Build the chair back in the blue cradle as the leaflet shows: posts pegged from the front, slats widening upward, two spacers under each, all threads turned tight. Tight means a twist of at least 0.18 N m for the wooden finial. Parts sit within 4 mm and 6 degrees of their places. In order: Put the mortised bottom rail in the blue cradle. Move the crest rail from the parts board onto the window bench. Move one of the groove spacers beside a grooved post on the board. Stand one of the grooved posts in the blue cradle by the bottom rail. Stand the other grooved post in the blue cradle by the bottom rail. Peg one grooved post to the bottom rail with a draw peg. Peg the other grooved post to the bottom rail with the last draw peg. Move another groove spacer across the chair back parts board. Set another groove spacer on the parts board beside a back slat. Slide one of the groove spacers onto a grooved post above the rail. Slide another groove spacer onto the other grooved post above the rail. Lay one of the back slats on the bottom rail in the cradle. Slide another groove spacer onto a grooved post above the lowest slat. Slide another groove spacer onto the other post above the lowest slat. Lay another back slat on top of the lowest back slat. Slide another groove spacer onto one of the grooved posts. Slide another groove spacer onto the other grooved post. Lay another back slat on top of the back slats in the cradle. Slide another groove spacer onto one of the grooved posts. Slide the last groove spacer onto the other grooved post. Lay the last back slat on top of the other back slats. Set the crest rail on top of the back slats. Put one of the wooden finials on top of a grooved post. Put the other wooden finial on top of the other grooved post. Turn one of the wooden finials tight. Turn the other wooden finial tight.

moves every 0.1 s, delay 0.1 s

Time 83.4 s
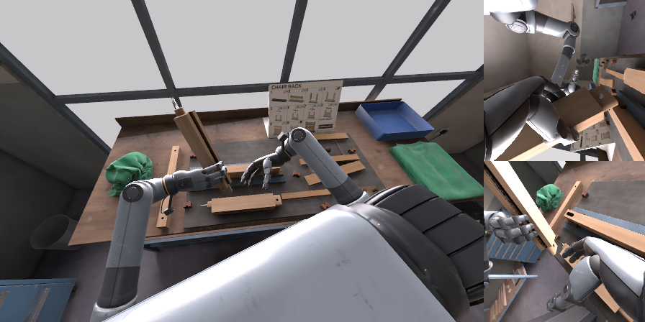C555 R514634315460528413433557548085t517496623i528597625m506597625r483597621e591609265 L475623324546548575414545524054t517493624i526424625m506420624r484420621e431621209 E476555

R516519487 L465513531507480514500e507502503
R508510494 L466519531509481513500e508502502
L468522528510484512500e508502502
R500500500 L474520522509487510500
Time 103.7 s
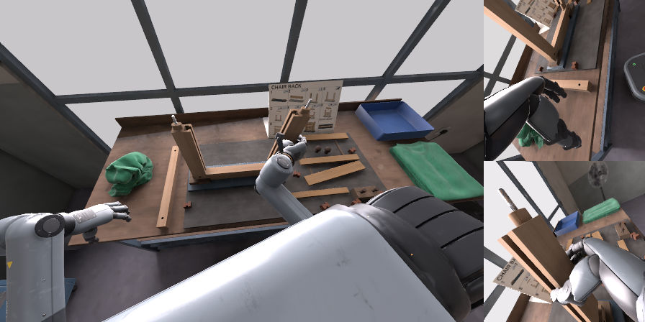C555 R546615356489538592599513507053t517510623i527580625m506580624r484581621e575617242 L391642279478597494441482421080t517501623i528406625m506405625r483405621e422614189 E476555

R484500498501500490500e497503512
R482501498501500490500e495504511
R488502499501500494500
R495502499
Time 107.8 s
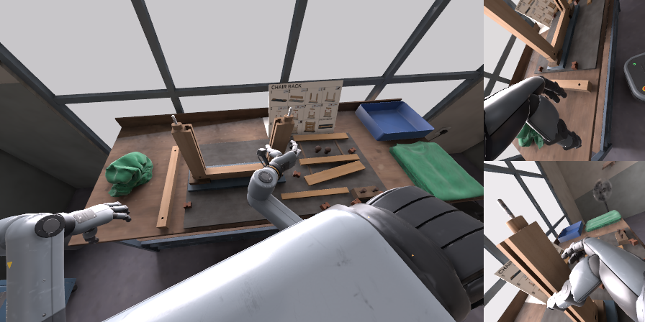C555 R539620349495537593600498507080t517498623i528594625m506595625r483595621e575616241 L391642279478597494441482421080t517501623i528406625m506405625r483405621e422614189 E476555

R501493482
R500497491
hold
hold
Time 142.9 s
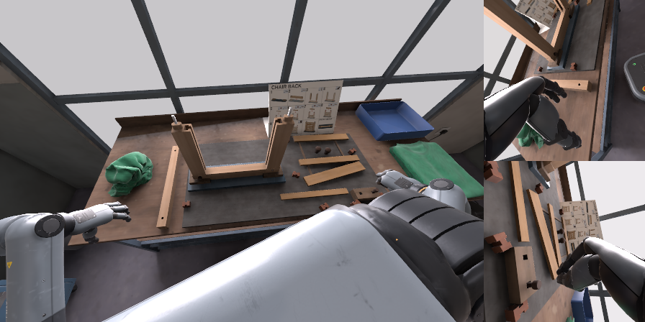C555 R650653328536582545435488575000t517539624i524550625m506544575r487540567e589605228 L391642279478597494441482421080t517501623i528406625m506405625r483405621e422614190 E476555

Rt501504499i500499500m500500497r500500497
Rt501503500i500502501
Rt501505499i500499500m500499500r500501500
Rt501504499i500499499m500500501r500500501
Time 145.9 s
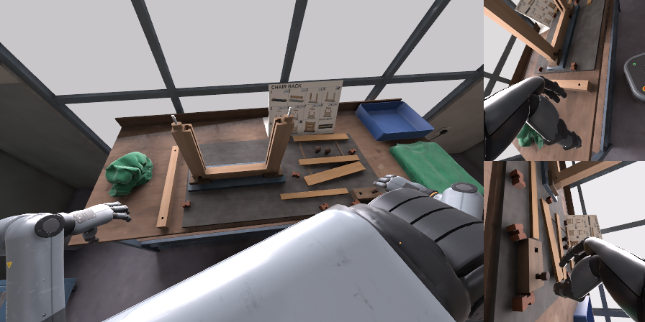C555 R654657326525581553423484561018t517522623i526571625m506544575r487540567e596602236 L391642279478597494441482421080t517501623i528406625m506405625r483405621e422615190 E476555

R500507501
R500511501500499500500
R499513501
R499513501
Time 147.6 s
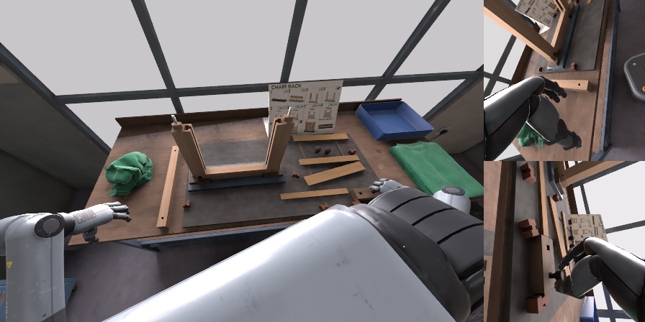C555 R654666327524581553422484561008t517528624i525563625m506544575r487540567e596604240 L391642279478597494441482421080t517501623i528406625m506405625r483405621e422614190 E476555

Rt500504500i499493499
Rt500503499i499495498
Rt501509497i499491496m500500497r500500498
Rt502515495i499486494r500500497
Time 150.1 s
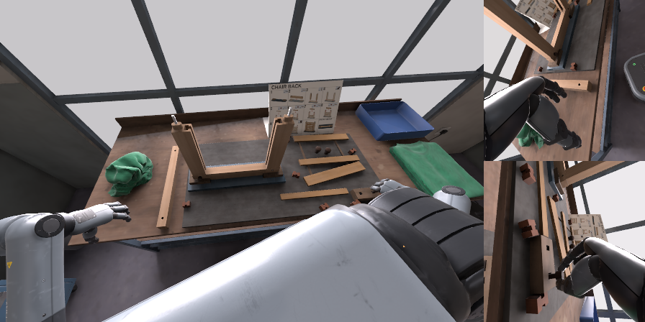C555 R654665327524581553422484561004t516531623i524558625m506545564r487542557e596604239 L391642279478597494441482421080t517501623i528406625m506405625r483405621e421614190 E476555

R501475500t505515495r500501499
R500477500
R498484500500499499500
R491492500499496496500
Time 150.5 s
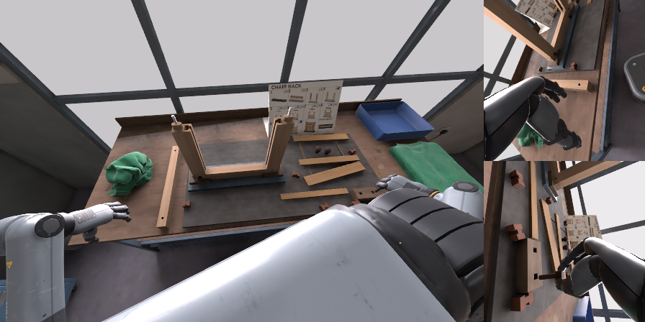C555 R654656327524581553422484561004t516531623i524558625m506545564r486543556e596602236 L391642279478597494441482421080t517501623i528406625m506405625r483405621e422614190 E476555

R482499501499491492500
R470503502499484487500
R461504502498478483500
R454505503498476481500
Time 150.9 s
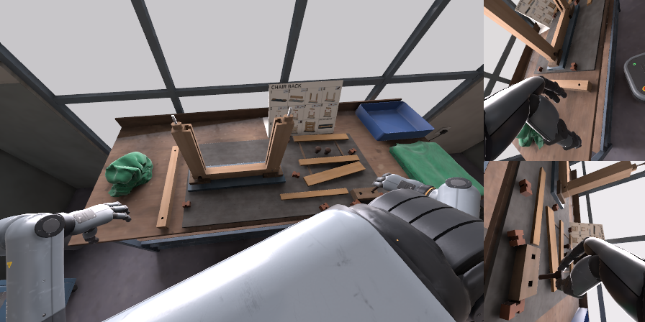C555 R647654327527579555413495550004t517531623i524558625m506545564r486543556e594602231 L391642279478597494441482421080t517501623i528406625m506405625r483405621e421615190 E476555

R453505503498475480500
R453505502497475480500
R454505502497475480500
R454505503498474480500
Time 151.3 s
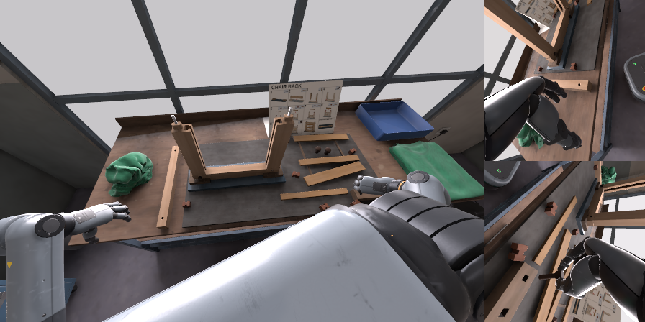C555 R627656329528573562404524515004t517531623i524558625m506545564r486543556e591601224 L391642279478597494441482421080t517501623i528406625m506405625r483405621e422614190 E476555

R454505503498474480500
R454505503497475480500
R454505503497475480500
R454504503497475480500
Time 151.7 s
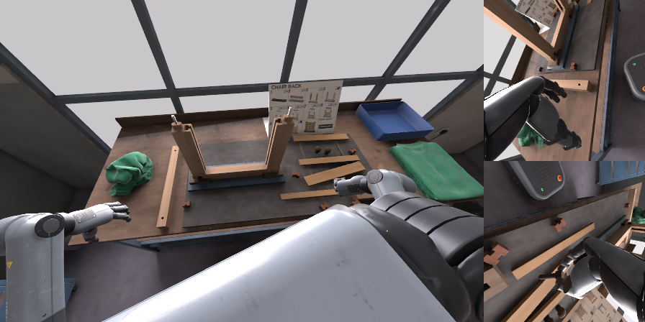C555 R607658330525567570417552479004t517531623i525558625m506545564r486543556e591599221 L391642279478597494441482421080t517501623i528406625m506405625r483405621e422614190 E476555

R454504503497475480500
R455504503498475480500
R455505503498474480500e507503516
R455504503498475480500e506506521
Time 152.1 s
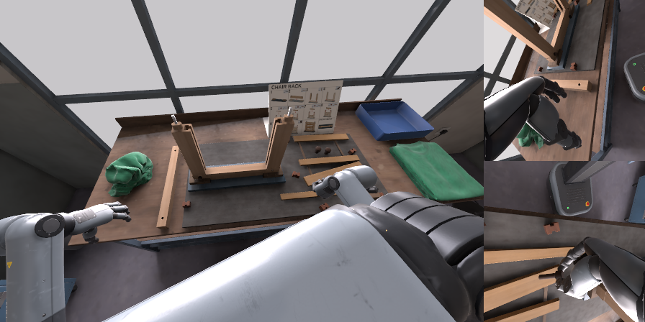C555 R587660331517564575449571451004t517531623i525558625m506545564r486543556e595597224 L391642279478597494441482421080t517501623i528406625m506405625r483405621e422614190 E476555

R454504504498475479500e507508527
R454504504498475479500e506509533
R455504504497475480500e503511537
R455504504497475480500e499513541
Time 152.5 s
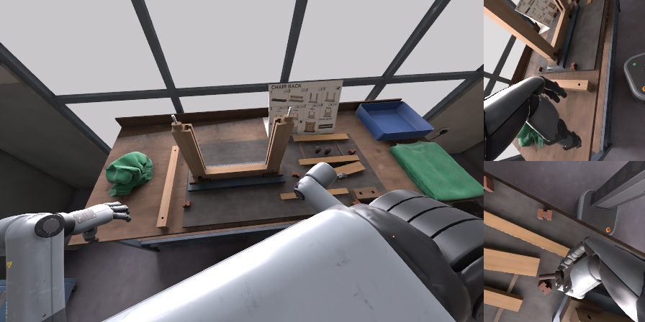C555 R566662333508562578494578438004t517531623i525558625m506545564r486543556e598600235 L391642279478597494441482421080t517501623i528406625m506405625r483405621e422614190 E476555

R455504505498475480500e494514543
R456503505498475480500e489515543
R458503504497477482500e485514540
R466502503498482486500
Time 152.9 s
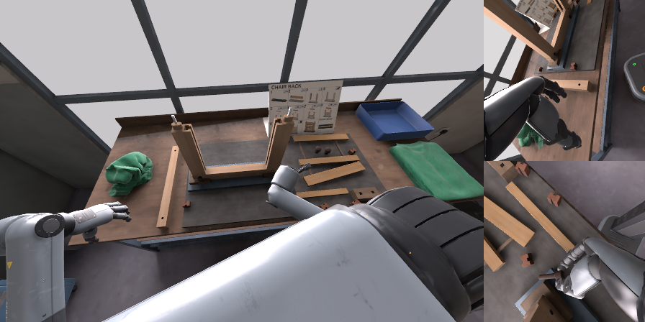C555 R547664335498564577540571442004t517531623i525558625m506545564r486543556e596606253 L391642279478597494441482421080t517501623i528406625m506405625r483405621e422615190 E476555

R476502502499487490500
R488501501499493495500
hold
R500500500500500500500
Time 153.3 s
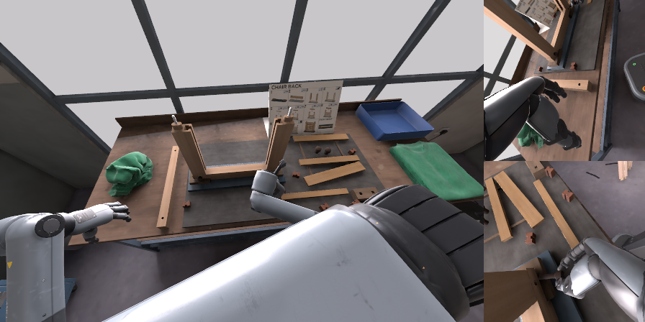C555 R536665336494567574562561451004t517531623i525558625m506545564r486543556e591610263 L391642279478597494441482421080t517501623i528406625m506405625r483405621e422614190 E476555

hold
hold
R498500503
R497499506500499500500
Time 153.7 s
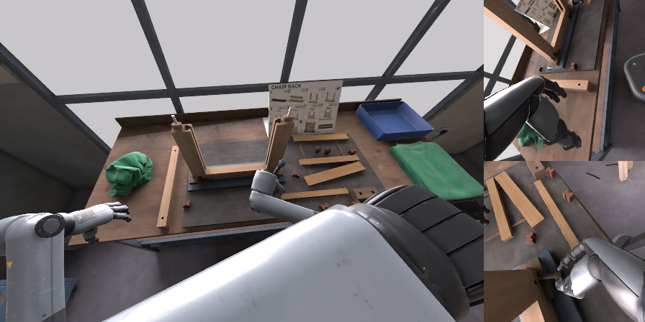C555 R535665336494567574562561451004t517531623i525558625m506545564r486543556e591610263 L391642279478597494441482421080t517501623i528406625m506405625r483405621e422615190 E476555

R498499507
R499500506
R499500503
R499499501501498500500
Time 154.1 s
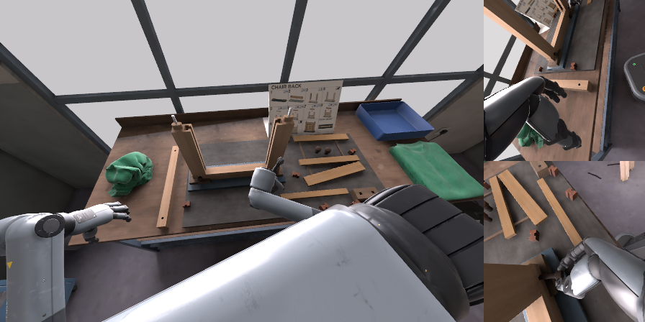C555 R534665338493567574563561451004t517531623i525558625m506545564r486543556e590610265 L391642279478597494441482421080t517501623i528406625m506405625r483405621e422614190 E476555

R502501500504493500500
R505503499507488501500
R508504499509485501500
R509504500509484501500
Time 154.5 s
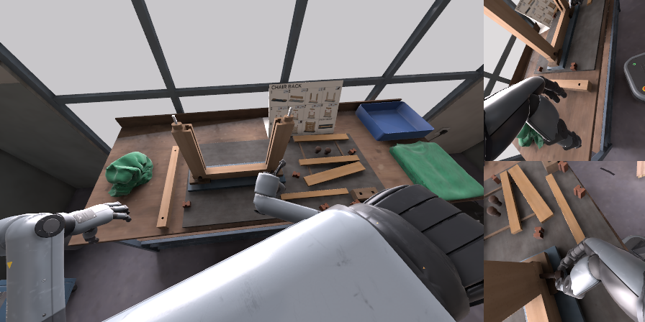C555 R535665339483561577568564464004t517531623i525558625m506545564r486543556e594607264 L391642279478597494441482421080t517501623i528406625m506405625r483405621e422615190 E476555

R510505501509484501500e523479492
R509506501509484501500e520480492
R506504502506489501500
R504502502503495501500
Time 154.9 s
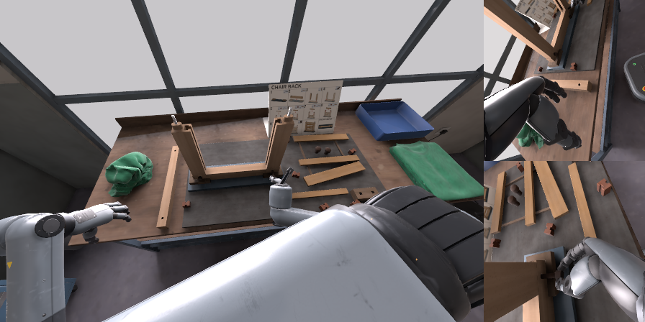C555 R538667339465551579572568488004t517531623i525558625m506545564r486543556e603599262 L391642279478597494441482421080t517501623i528406625m506405625r483405621e422615190 E476555

hold
hold
hold
R500500501
R500500503
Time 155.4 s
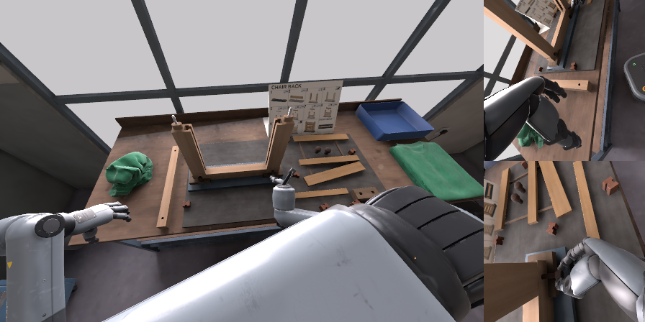C555 R539667340463549579572569491004t517531623i525558625m506545564r486543556e605597261 L391642279478597494441482421080t517501623i528406625m506405625r483405621e422615190 E476555

R500500505
R499500507
R499500508
R499500508
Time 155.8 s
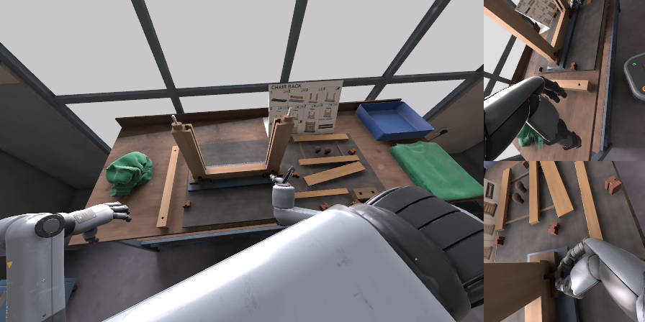C555 R538667342463549579572569491004t517531623i525558625m506545564r486543556e605597263 L391642279478597494441482421080t517501623i528406625m506405625r483405621e422615190 E476555

R499500507t503515496i499486495
R500500506
R500500505
R500500504
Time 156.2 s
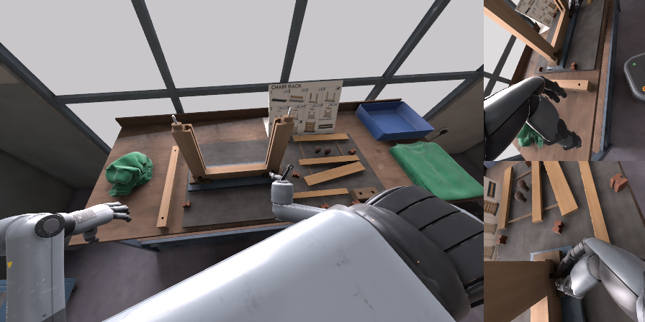C555 R538667345463549579572569491004t517531623i525559625m506545564r486543556e604598264 L391642279478597494441482421080t517501623i528406625m506405625r483405621e422615190 E476555

hold
hold
R500500500
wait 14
Rt501508498i499492497
Rt500501500i500499500
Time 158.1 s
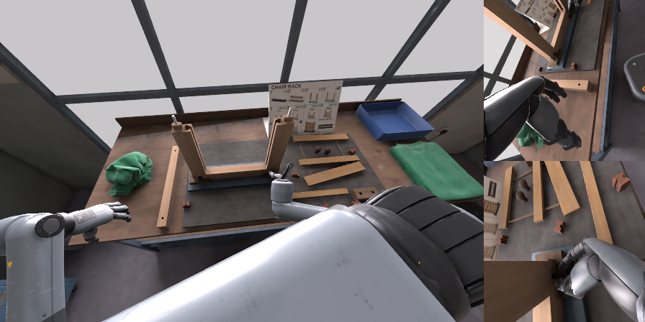C555 R538667346463549579572569491004t517531623i525558625m506545564r486543556e604598265 L391642279478597494441482421080t517501623i528406625m506405625r483405621e422615190 E476555

Rt500499500i500501500
Rt500499500i500502500
Rt500499500i500503500
Rt501498500i501504500
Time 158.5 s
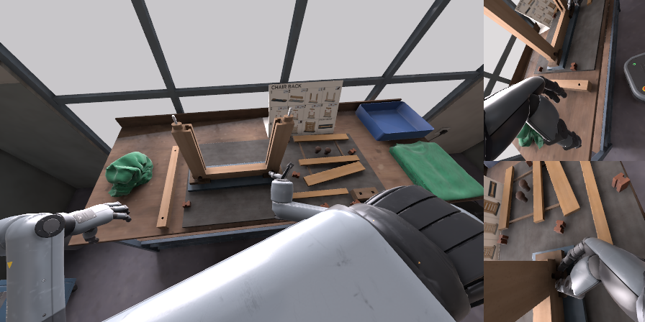C555 R538667346463549579572569491007t516528624i525559625m506545564r486543556e604598265 L391642279478597494441482421080t517501623i528406625m506405625r483405621e422615190 E476555

Rt501494500i501510500m500499504r500499503
Rt501494499i501511500m500499507r500499505
Rt500497500i501512501m500498507r500499505
Rt500501500i501511501m500500506r500499505
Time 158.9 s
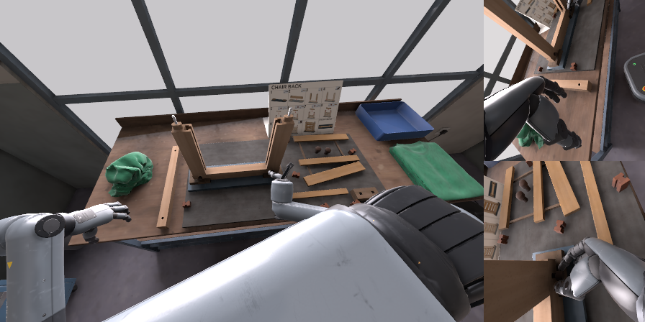C555 R538667346463549579572569491013t517524623i525562623m506544567r487542558e604598265 L391642280478597494441482421080t517501623i528406625m506405625r483405621e422615190 E476555

R501502498i501511502m500500505r500499505
R502502494i501511502r500499505
R501502490i501511502
R500500489i501509502
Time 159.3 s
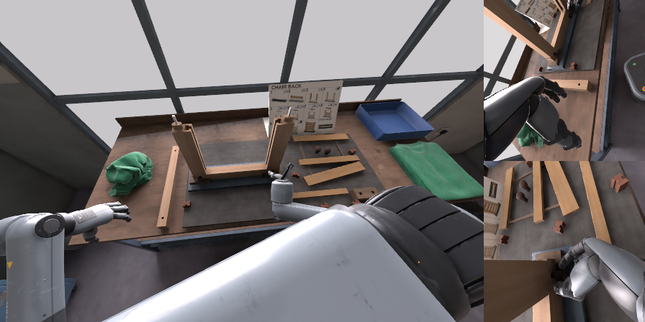C555 R538667344463549579572569491014t517524623i525567624m506543574r487541565e604598265 L391642280478597494441482421080t517501623i528406625m506405625r483405621e422615190 E476555

R496497490i500502501
R492494494i499494500
R490493498i499492499
R491494502
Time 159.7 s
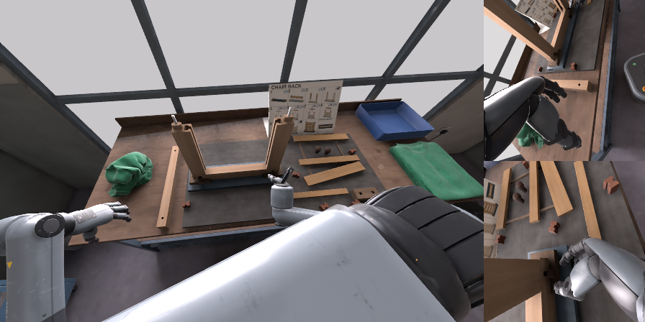C555 R537666340463549579572569491017t517525623i526574626m506543575r487541566e604598263 L391642279478597494441482421080t517501623i528406625m506405625r483405621e422615190 E476555

R493496505
R496498507
R499499507
R499500506
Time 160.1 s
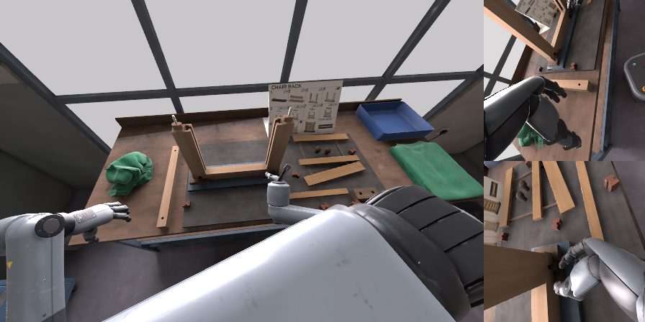C555 R534664342463549579572569491014t517525623i525568625m506543575r487541566e603599265 L391642279478597494441482421080t517501623i528406625m506405625r483405621e422615190 E476555

R499500506
R500500505
R500499504
hold
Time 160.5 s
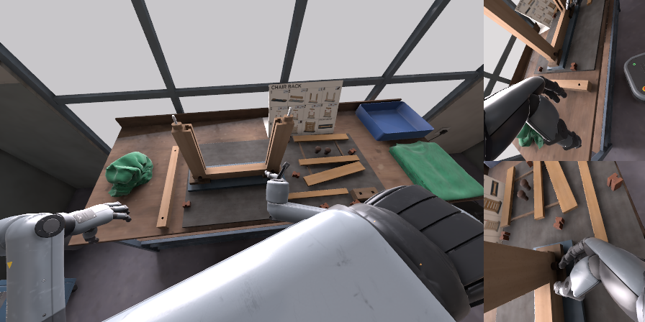C555 R533664344463550579572569491014t517525623i525568625m506543575r487541566e602600266 L391642280478597494441482421080t517501623i528406625m506405625r483405621e422615190 E476555

hold
hold
R500499499t500496500i500504500
R501497494i500505500e502499493
R502492487e505497490
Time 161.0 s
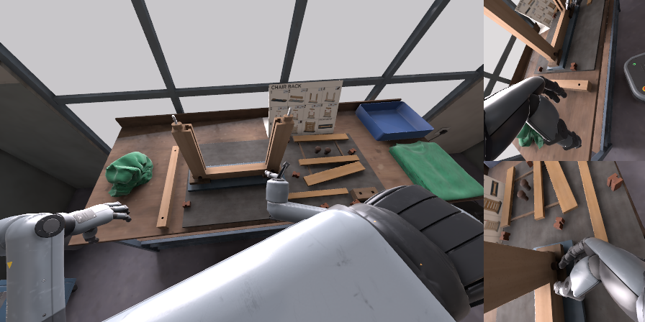C555 R533664344463549579572569491015t517524623i525569625m506543575r487541566e602600266 L391642280478597494441482421080t517501623i528406625m506405625r483405621e422615190 E476555

R502488483i500501500e507494490
R502487483e507493491
R502489487500499500500
R506495494502494499500
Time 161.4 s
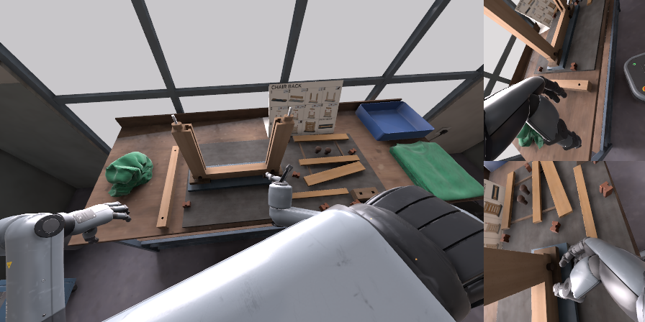C555 R534659338463549579572569491020t517521623i526572625m506543575r487541566e605597262 L391642279478597494441482421080t517501623i528406625m506405625r483405621e422615190 E476555

R512501499504489498500
R521504503506481497500
R526505506508475496500
R528505510508471494500
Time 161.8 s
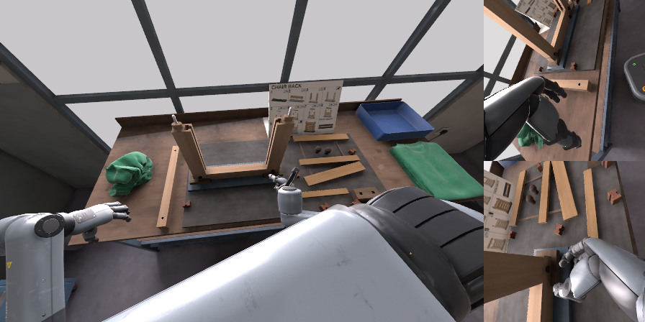C555 R539658336452546574574567507020t517521623i526572625m506543575r487541566e612588261 L391642279478597494441482421080t517501623i528406625m506405625r483405621e422614190 E476555

R528504516508470492500e515460510
R527504523507470490500e509469512
R525505529506470488500
R524504537505471486500
